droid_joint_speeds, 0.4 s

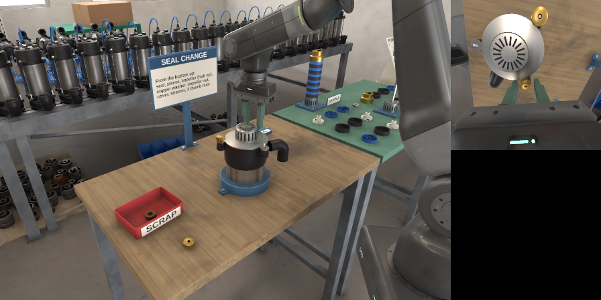R joints 34 35 79 0 66 -98, 447 -343 160, 0 0 -100, 89 -45 -1, 33. Torso joints 376. Camera 400 492 534, 13 -86 -49, -99 -15 -1

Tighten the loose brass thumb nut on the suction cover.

[0.00, 0.00, 0.01, -0.01, -0.01, -2.08, 0.70, 0.000]
